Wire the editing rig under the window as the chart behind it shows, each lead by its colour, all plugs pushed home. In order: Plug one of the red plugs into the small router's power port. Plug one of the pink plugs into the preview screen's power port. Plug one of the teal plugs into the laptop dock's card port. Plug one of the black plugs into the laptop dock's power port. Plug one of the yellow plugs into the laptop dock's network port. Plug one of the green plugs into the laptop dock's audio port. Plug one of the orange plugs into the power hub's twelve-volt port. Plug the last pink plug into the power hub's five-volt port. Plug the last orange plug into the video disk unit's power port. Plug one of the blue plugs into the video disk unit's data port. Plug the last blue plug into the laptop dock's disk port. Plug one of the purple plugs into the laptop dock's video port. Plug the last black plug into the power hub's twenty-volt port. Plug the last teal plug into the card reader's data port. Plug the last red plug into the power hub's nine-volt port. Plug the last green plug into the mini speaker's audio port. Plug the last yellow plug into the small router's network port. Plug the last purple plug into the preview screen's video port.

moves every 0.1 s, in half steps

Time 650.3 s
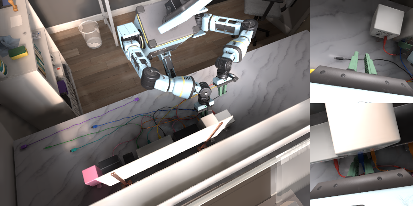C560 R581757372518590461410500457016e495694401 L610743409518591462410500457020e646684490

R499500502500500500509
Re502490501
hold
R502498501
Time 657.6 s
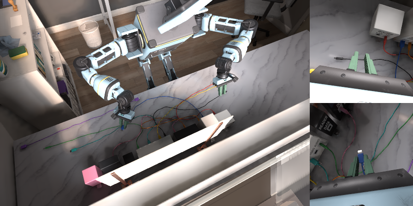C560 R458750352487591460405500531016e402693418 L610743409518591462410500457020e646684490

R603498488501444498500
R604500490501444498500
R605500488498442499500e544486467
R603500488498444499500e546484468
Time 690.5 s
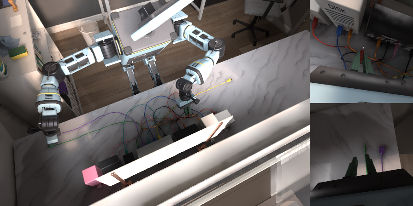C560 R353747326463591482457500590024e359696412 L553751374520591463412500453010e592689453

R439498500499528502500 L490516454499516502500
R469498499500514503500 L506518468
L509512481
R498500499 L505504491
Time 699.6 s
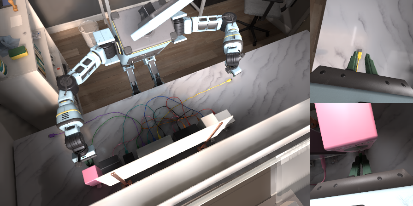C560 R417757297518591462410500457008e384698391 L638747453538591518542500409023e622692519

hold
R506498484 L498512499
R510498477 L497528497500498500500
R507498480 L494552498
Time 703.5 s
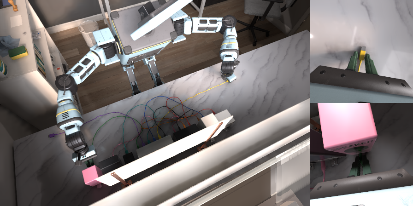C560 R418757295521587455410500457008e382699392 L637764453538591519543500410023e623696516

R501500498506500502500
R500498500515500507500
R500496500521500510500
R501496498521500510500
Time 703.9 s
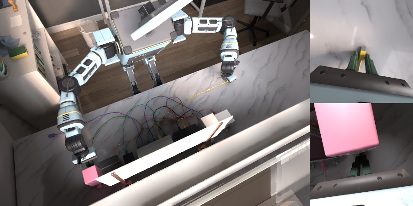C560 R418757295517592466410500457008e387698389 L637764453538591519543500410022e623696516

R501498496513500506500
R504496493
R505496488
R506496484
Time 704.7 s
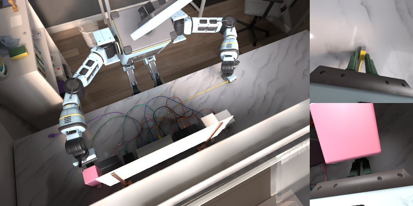C560 R418757295515594471410501457008e394699386 L637764453538590519543500410022e623696516

hold
hold
hold
R500500500500500500500
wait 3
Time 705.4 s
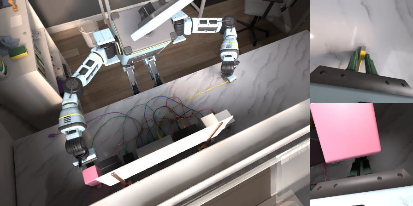C560 R418757295515594470410500457008e393697386 L637764453538590519543500410022e623697517

R500500500500500500520 L501502498499500502478
hold
hold
hold
hold
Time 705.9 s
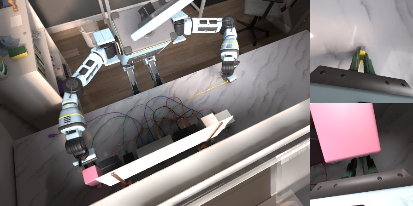C560 R418757295515594470410500457028e393697386 L637764452538591518543500410014e623697517

R500496500 L500498500
R499488502 L500490500
R494476510 L498470499
R489464522498502499500 L497448497
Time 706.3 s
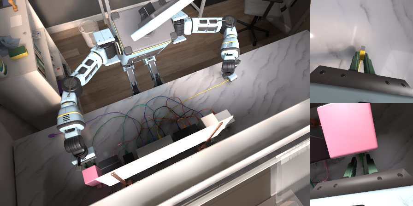C560 R417753296515594470410500457028e391696387 L637760452538591518543500410014e623696517

R476458537498506499500 L492440488501510498500
R464460551500512500500 L485446474501522498500
R449472553500526500500 L473466455500536500500
R434486549498542499500 L460486439500548500500
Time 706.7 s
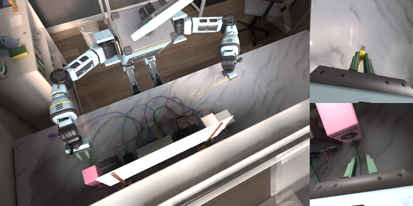C560 R408746307510594467404500471028e376693396 L633751445541591510524500403014e623693516

R424496545498552499500 L455496429500556500500
R421502543497556500500 L455498427500560500500
R421502543497558500500e471506525 L452500427499560502500e495484466
R420502544497558500500e459506544 L451500428499560502500
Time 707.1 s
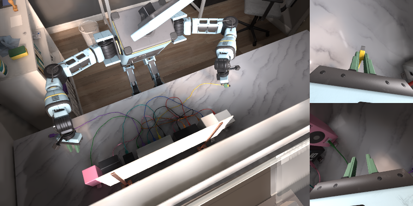C560 R391746316495593464401500513028e364694406 L622750429541591492480500402014e622692508

R420500544497558500500 L451498428500560500500
R420502544497560500500 L451498428500560500500
R421502543496560502500 L452500427499558502500
R421500545497558503500 L451500428499558502500
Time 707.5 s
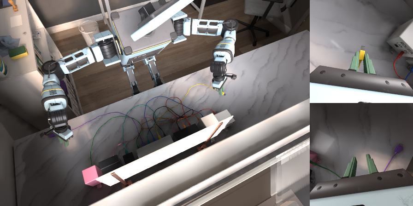C560 R373746326479592467416501555028e357697415 L612750413533591475439500421014e620690500

R421500545497558503500 L450500430500560500500
R421502545497558503500 L451500431500558500500e492498461
R421502545499558502500 L463504436499548502500e489496461
R423500547500558503500 L476508442497538500500
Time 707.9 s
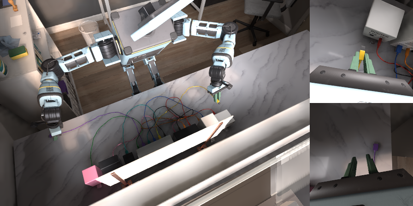C560 R355746336466591478448501585028e353700422 L603750399521591464413500450014e618690491

R429500542499554504500 L490516454498524499500
R439502537499546504500 L502520464500510500500
R458500527500532503500 L507516477
R477500514502518501500 L506508490
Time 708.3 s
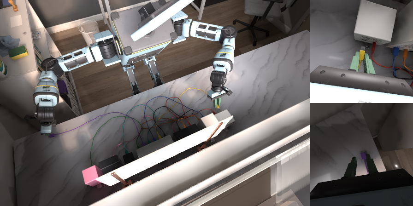C560 R344747343459591489475500597028e351701425 L603754392518591462410500457014e616692485

R490500505500508500500 L503502497
hold
hold
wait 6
R501500498
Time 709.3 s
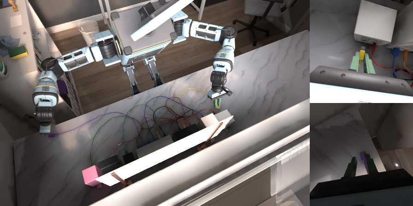C560 R343747343459591490477500597028e351701425 L603754392518591462410500457014e616692485

hold
hold
hold
L502508494
L505516488
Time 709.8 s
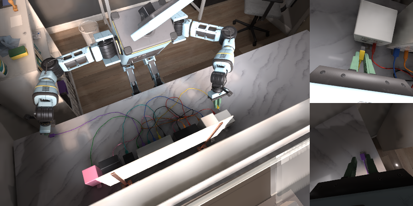C560 R343747343459591490477501597028e351701424 L603755391518591462410500457014e616693484

L506518487
L506516487
L506510487
L505504485
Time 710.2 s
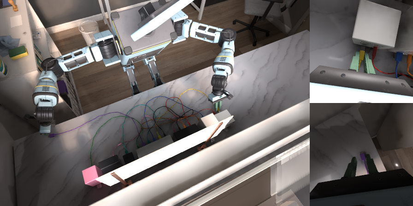C560 R343747343459591490477500597028e351701424 L605758388518591462410500457014e615695482

L506498484
L507498485
L506500490
hold
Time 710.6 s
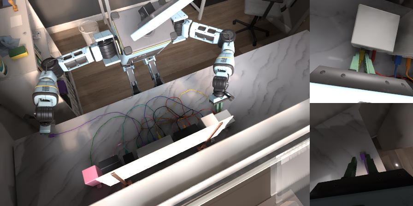C560 R343747343459591490477501597028e351701424 L606758386518591462410500457014e614695480

hold
hold
R501512498500498500500 L506500487
R501530498500496500500 L511500478e492498485
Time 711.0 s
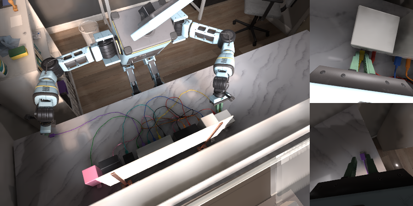C560 R344748343459591489476501597028e351701424 L606758385518591463410500457014e614695479

R500554500502494501500 L510500479e494496489
R500568500502494501500 Le497496495
R501564498500496500500 L504500495
R501550498 L502500501
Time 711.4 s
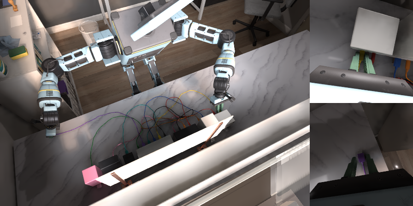C560 R343761343459590489473500596028e351702425 L606758384518591463410500457014e613694478

R501530498
R500516500 L500500500
L500500500
hold
hold
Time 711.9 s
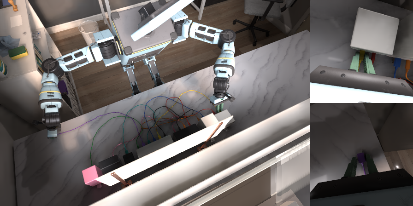C560 R344764343459590488473501596028e351702424 L606758384518591462410500457014e613694479

R499504502501500498472 L500500500500500500510
L500500500500500500508
hold
hold
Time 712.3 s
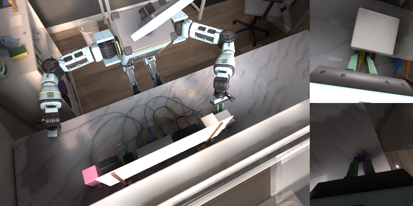C560 R344764342459591488473501596019e352702424 L606758384518591462410500457022e613694479

R500502503 L499498502
R500496503 L499496502
R499480502 L496486507
R500456500500498500500 L494472516
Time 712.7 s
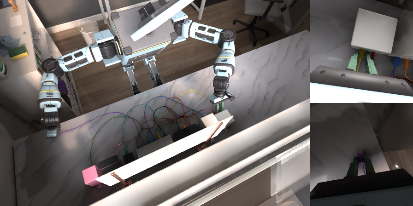C560 R344761343460591489473500596019e351702425 L606756385518591462410500457022e614694479

R508444491500492500500 L487460531
R522444477500484500500 L475452550
R541458456500472500500 L472454563
R558478436502458501500 L471460564e515478550
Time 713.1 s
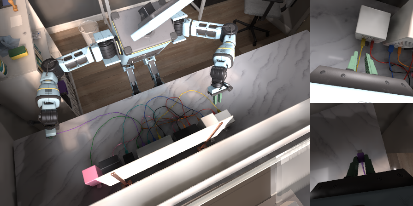C560 R350751336462591482458500591019e352701423 L601746397518590461410500457022e617690488

R571492424502448501500 L475474553e512482542
R578498422500444500500e529480454 L484486534
R583498429498442499500e530478460 L494496516e499492510
R591498438498442499500e527482465 L497498503e499500502
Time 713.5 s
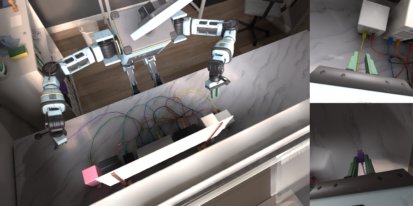C560 R367750320472591468424500565019e359697413 L598743403518591462410500457022e619686494

R593500451498442499500
R598498460500442500500
R603500470500442500500 L500498500
R606500478500442497500
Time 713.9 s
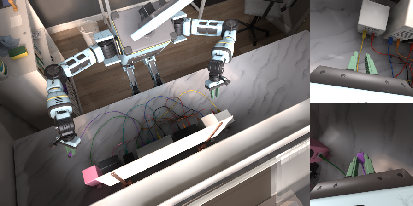C560 R389750312488591459403500526019e365695406 L598743403518591462410500457022e619687494

R610500489501442498500
R616498500500442500500e521488481 Le498500499
R620500511500442500500
R620498517501444498500
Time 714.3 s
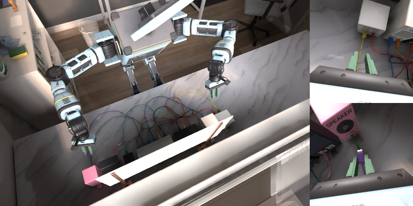C560 R415750313507591458402499483019e369693402 L598743403518591462410500457022e619687494

R609504515501450498500
R592508503498460499500
R566512491500474500500
R538514480501488498500e531496477
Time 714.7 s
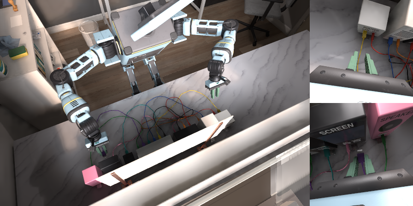C560 R433752313518591462409500458019e376693396 L598743403518591462410500457022e619687494

R517514480501496498500e523494483
R506508487
hold
R501500498
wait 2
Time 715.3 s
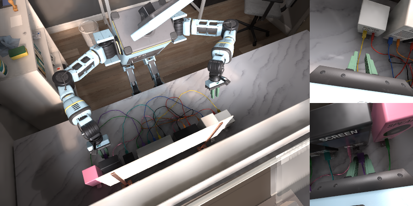C560 R434753310518591462410500457019e380693394 L598743403518591462410500457022e619687494

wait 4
R501506496
R504514490
R506518487
R506516487
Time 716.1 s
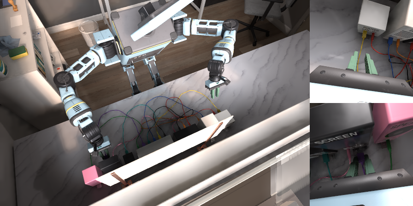C560 R435756308518591462410500457019e382694392 L598743403518591462410500457022e619687494

R506508487497500500500
R506502487
R505500488
R504500490
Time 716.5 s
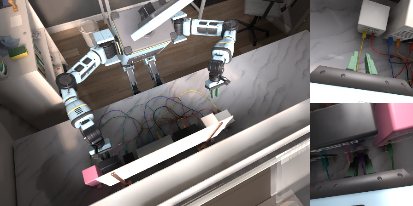C560 R436757306518590461410500457019e384694391 L598743403518591462410500457022e619687494

R504498493
hold
hold
hold
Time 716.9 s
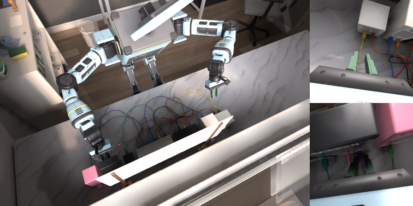C560 R437757305518591462410500457019e385694390 L598743403518591462410500457022e619687494

R506498487
R510498479
R510498479
R506500484
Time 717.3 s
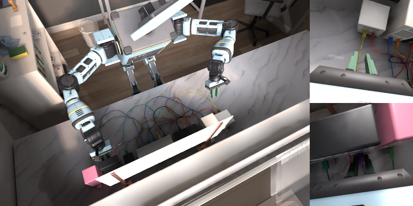C560 R437757304518591463410500457019e387695389 L598743403518591462410500457022e619687494

R501498496
R499498502
hold
hold
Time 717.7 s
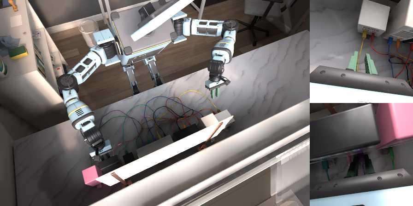C560 R437757304518590461410500457019e386695390 L598743403518591462410500457022e619687494

hold
R500498500500500500510
R499498502500500500508
hold
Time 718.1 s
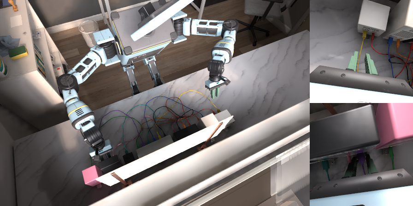C560 R437757304518590461410500457027e386695390 L598743403518591462410500457022e619687494

hold
R500500500
R499496502
R496482510
R490466521
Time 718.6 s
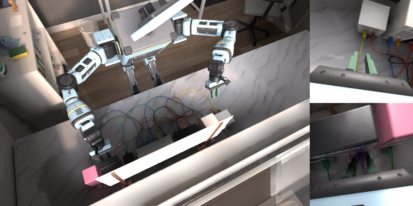C560 R437755305518591462410500457027e385694390 L598743403518591462410500457022e619687494

R483454538
R473448559498500499500e438484544
R466442576494500495500e421492561
R460440589490500494500e412502577
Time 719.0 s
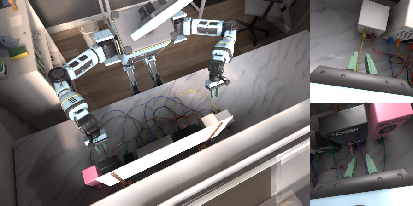C560 R431744317519589459410500457027e372691400 L598743403518591462410500457022e619687494

R458444591488502495500
R465446583488502495500
R472460563491500495500
R484478537495500496500
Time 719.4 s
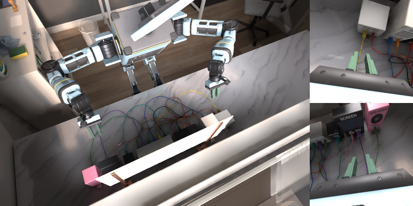C560 R423733334522584451409500458027e357696416 L598743403518591462410500457022e619687494

R493492515498500499500
R499498504
hold
hold
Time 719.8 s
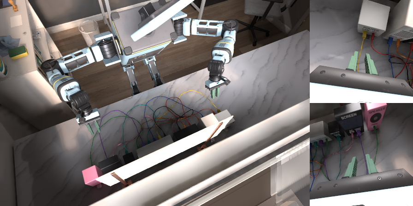C560 R422731336523584450409500458027e355697418 L598743403518591462410500457022e619687494

hold
hold
hold
hold
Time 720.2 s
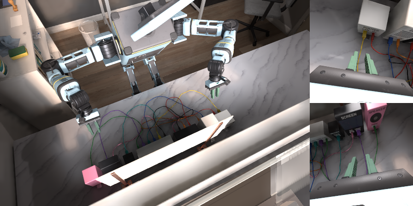C560 R422732336523584450409500458027e355697418 L598743403518591462410500457022e619687494

hold
hold
hold
hold
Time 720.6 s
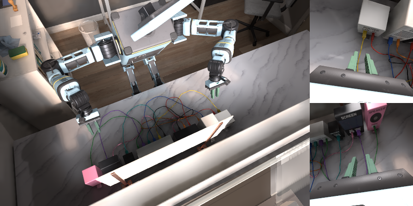C560 R422732336523584450409500458027e355697418 L598743403518591462410500457022e619687494

done
